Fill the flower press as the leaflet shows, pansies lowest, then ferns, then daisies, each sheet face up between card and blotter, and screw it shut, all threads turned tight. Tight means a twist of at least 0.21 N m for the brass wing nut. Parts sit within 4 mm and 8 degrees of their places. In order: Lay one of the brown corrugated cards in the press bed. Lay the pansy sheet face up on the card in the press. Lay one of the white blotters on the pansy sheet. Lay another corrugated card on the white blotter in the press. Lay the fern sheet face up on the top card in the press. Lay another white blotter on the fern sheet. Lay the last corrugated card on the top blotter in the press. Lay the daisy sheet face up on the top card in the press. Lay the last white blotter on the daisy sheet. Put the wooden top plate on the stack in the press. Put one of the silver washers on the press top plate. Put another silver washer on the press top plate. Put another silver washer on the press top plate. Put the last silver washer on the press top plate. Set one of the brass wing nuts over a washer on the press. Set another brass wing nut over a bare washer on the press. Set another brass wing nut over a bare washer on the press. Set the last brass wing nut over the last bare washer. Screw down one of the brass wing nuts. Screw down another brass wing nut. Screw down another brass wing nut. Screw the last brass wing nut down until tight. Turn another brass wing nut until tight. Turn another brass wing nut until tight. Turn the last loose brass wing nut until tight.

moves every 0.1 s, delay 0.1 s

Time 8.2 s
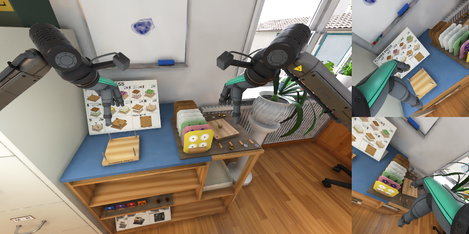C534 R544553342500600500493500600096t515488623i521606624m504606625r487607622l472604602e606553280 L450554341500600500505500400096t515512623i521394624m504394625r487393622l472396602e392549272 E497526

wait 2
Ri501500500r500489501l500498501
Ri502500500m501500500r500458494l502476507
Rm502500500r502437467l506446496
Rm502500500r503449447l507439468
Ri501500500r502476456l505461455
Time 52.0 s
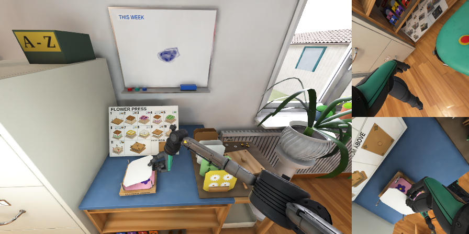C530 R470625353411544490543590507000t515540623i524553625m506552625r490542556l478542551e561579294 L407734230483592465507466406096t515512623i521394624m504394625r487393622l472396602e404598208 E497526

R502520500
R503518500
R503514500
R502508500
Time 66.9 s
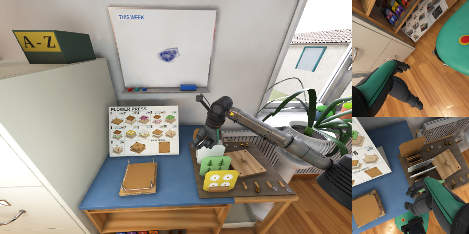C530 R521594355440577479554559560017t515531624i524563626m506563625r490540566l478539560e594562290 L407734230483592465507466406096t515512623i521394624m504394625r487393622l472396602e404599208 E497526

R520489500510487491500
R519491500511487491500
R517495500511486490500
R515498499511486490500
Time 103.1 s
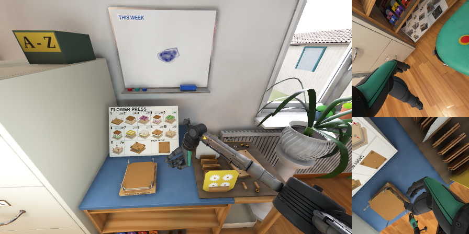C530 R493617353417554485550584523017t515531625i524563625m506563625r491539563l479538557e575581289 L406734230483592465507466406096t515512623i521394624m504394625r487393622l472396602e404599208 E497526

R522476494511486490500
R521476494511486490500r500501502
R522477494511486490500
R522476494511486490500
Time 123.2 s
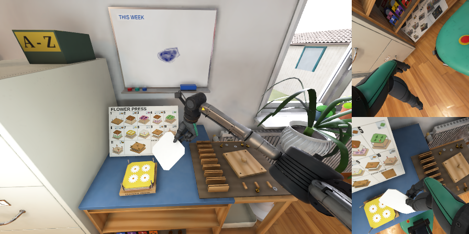C530 R499595364438575478555562556000t515541624i524553626m506554625r490543556l478542551e573564299 L407734230483592465507466406096t515512623i521394624m504394625r487393622l472396602e404599208 E497526

R474516488488514510500
R474516489489514511500t501514495i497492497
R474516488489514511500
R475516488489514510500
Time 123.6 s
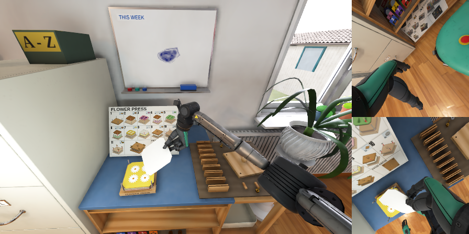C530 R487602359423561481554577534000t515541624i523553626m506554625r490543556l478542551e567571297 L407734230483592465507466406096t515512623i521394624m504394625r487393622l472396602e404599208 E497526

R474516488489514510500
R475517489489514510500
R479520490491511508500
R485521492493508506500
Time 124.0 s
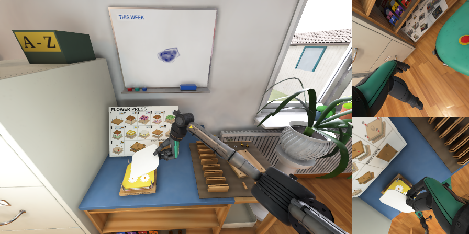C530 R477608355413547488546588511000t514541624i523553626m506554625r490543556l478542551e563577294 L407734230483592465507466406096t515512623i521394624m504394625r487393622l472396602e404599208 E497526

R492515495
hold
R500500500
hold
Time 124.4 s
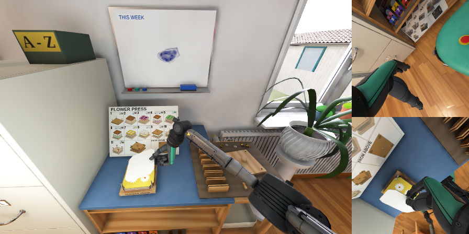C530 R473613353410544491543590505000t514541624i523553626m506554625r490543556l478542551e561581292 L407734230483592465507466406096t515512623i521394624m504394625r487393622l472396602e404599208 E497526

hold
R497511500497502500500
R493522500495504499500
R489527499496503499500
R487523499
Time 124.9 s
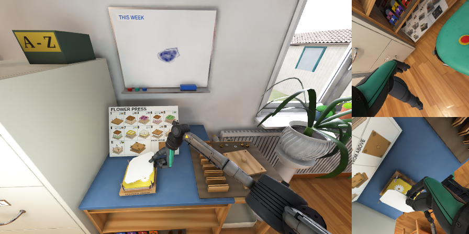C530 R471618353411544492544590499000t514541624i523553626m506554625r490543556l478542551e559582292 L406734230483592465507466406096t515512623i521394624m504394625r487393622l472396602e404599208 E497526

R494522499e490507495
R501521500
R505520500
R504516500
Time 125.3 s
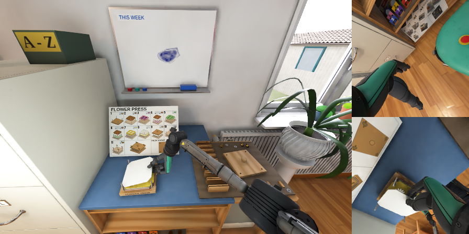C530 R470627353410544492544590499000t514541624i523553626m506554625r490543556l478542551e555584291 L407734230483592465507466406096t515512623i521394624m504394625r487393622l472396602e404599208 E497526

R502510500
hold
R501504500
hold
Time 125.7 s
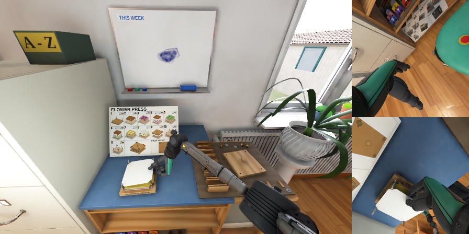C530 R470630354410543492544590499000t514540625i523552626m506552625r490543556l478542551e555585290 L407734230483592465507466406096t515512623i521394624m504394625r487393622l472396602e404599208 E497526

hold
Rt501512496i499495498m500498499
R501502500t500504499i500498500m500499500
R503501500t500499500i500501500m500501500
R505499500t500499500i500501500m500502500
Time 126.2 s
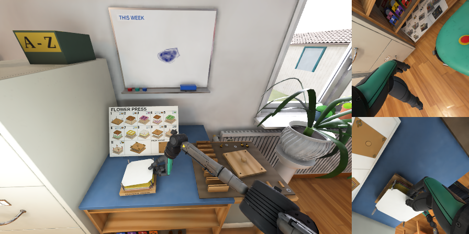C530 R470630354410544492544590499000t514539625i523553626m506552625r490543556l478542551e555585290 L407734230483592465507466406096t515512623i521394624m504394625r487393622l472396602e404599208 E497526

R509499501499500500500t500499499i500502499m500503499
R512498501t500498500i500503500m500502500
R516498501t500495500i500507500m500506500r500499501l500499501
R518497501t501490500i500511500m500511500r500497503l500500503
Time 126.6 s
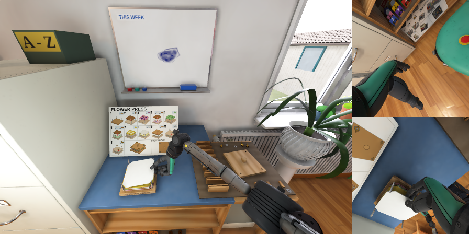C530 R474630354410544491544590498003t514537625i523554625m506555625r490543556l478542551e557585290 L407734230483592465507466406096t515512623i521394624m504394625r487393622l472396602e404599208 E497526

R522489502t501487499i500514499m500515500r500498506l500499504
R527480500t501484500i501517500m500517501r500499504l501498506
R530472491t500488500r500500503
R530469480m500506500r500500502l500500502
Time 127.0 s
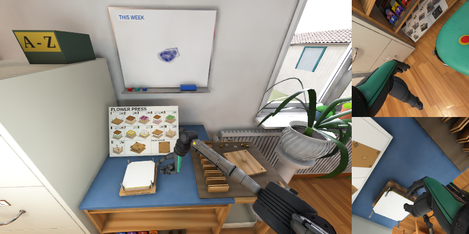C530 R482625354410544492544590498031t515524624i523570625m506571625r490540561l478540555e565585289 L407734230483592465507466406096t515512623i521394624m504394625r487393622l472396602e404599208 E497526

R527470469r500500502l500500502e536506483
R523474465r500500502
R516482469r500500502
R510488479r500500502
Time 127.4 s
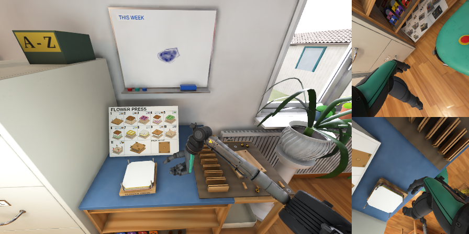C530 R494614343411544492544590499045t515517625i524577626m506576625r490540563l478540559e579587283 L406734230483592465507466406096t515512623i521394624m504394625r487393622l472396602e404599208 E497526

R505494489r500500502
hold
hold
R500500500500500500500
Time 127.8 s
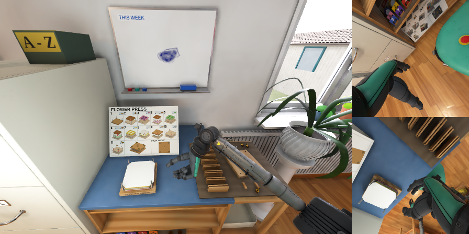C530 R497611338411544492544590498045t515517625i524577626m506576625r490540566l478539559e584587280 L407734230483592465507466406096t515512623i521394624m504394625r487393622l472396602e404599208 E497526

hold
hold
hold
R499499499499501502500
R499498498497502504500e504500498
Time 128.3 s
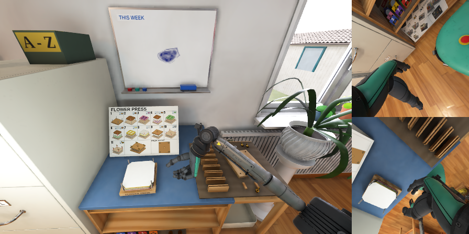C530 R497611338411544492544590498045t515517625i524577626m506576625r490540566l478539559e584587280 L407734230483592465507466406096t515512623i521394624m504394625r487393622l472396602e404599208 E497526

R499497497496503506500
R499495497495503508500e509497498
R497492497493504511500e511496497
R498490497491506513500e513495496
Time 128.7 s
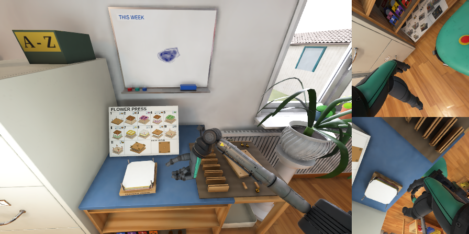C530 R496609336406535493535593491045t515517625i524577626m506576625r490540566l478539559e586587279 L406734230483592465507466406096t515512623i521394624m504394625r487393622l472396602e404598208 E497526

R499488497489508515500e514495494
R501485498488510516500e516494493
R502481501486512518500e517493492
R505479503484513519500e518493491
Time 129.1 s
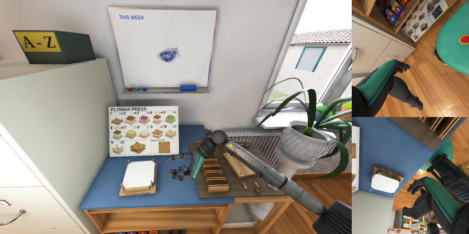C530 R495603336401514501513595473045t515517625i524577626m506577625r490540566l478539559e592584277 L407734230483592465507466406096t515512623i521394624m504394625r487393622l472396602e404599208 E497526

R508476507482515520500e520491490
R512474512480518521500e521490489
R517472517479520522500e521489488
R523472521477522522500e521488487
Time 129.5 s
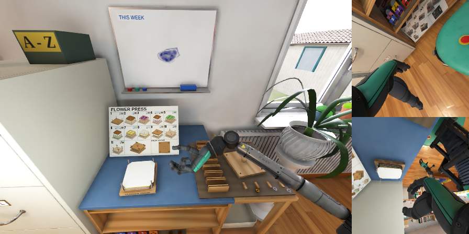C530 R499592340403489524478583449045t515517625i524577626m506577625r490540566l478539559e600581274 L407734230483592465507466406096t515512623i521394624m504394625r487393622l472396602e404599208 E497526

R529473526475524523500e522487486
R536476531473526523500e521486485
R544480535472528523500e521485484
R551484537471530522500e520483483
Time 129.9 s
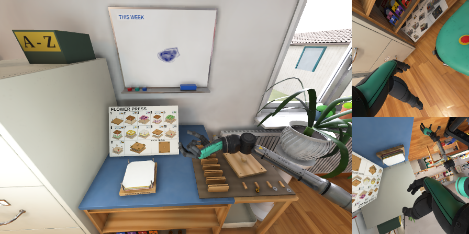C530 R512581353424478561437549439045t515517625i524577626m506577625r490540566l478539559e608575268 L406734230483592465507466406096t515512623i521394624m504394625r487393622l472396602e404599208 E497526

R558491537469531522500e520482482
R564497536468531522500e518481482
R570505532468532521500e517480482
R574511527468533521500e516479482
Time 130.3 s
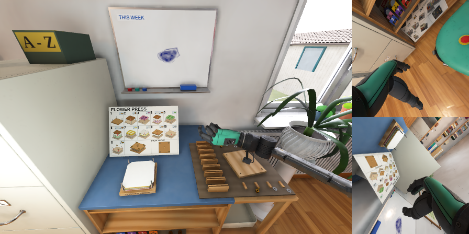C530 R537579369462496592407501462045t515517625i524577626m506577625r490540566l478539559e616568262 L407734230483592465507466406096t515512623i521394624m504394625r487393622l472396602e404599208 E497526

R575517520467533521500e515479482
R575522512467532520500e513479483
R573526504468531519500e512478482
R570528495469531519500
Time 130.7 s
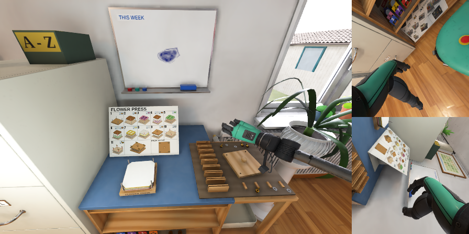C530 R569588377501536593406468513045t515517625i524577626m506577625r490540566l478539559e622559254 L407734230483592465507466406096t515512623i521394624m504394625r487393622l472396602e404599208 E497526

R565528487470530518500
R559527481471528518500
R552524476472527517500
R545522471474525516500
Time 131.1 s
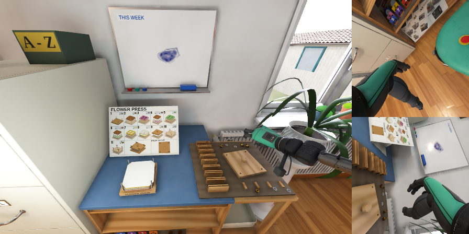C530 R595601370519573565431462562045t515517625i524577626m506577625r490540566l478539559e626550248 L406734230483592465507466406096t515512623i521394624m504394625r487393622l472396602e404599208 E497526

R537520468476523515500
R531517468478521514500
R524513469480519513500
R519510471482517512500
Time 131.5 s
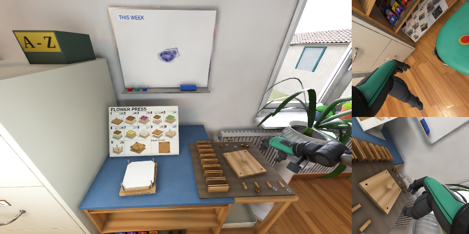C530 R610610356516594531462477590045t515517625i524577626m506577625r490540566l478539559e628542243 L406734230483592465507466406096t515512623i521394624m504394625r487393622l472396602e404599208 E497526

R514507473484514511500
R511505476486512510500
R508503480489510508500
R505502484491508506500
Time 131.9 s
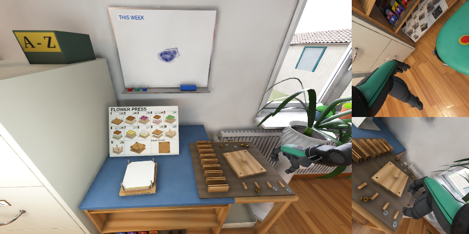C530 R615613345505600508483493598045t515517625i524577626m506577625r490540566l478539559e628537239 L406734230483592465507466406096t515512623i521394624m504394625r487393622l472396602e404599208 E497526

R503501489494505504500
R502500493496503502500
hold
hold
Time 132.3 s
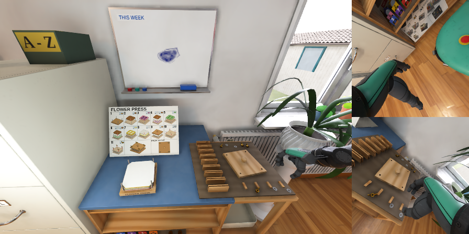C530 R616614340500600500490500599045t515517625i524577626m506577625r490540566l478539559e628535238 L407734230483592465507466406096t515512623i521394624m504394625r487393622l472396602e404599208 E497526

hold
B501499503
B502494515
B505487533
R501501501500500501500 B508480550
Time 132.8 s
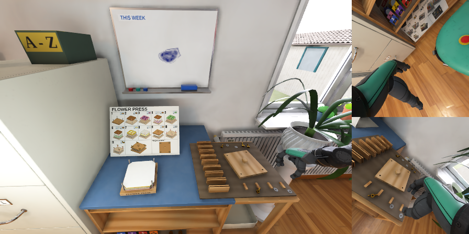C530 R616613340501600500490500599045t515517625i524577626m506577625r490540566l478539559e629535238 L407734230483592465507466406096t515512623i521394624m504394625r487393622l472396602e405599208 E497526

B510476560
B510475563
B509477559
B507482547
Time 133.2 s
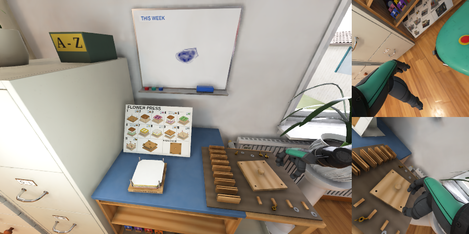C530 R616614340500600500490500599045t515517625i524577626m506577625r490540566l478539559e627535238 L406734229483592465507466406096t515512623i521394624m504394625r487393622l472396602e404599208 E497526

B504489530
hold
hold
hold
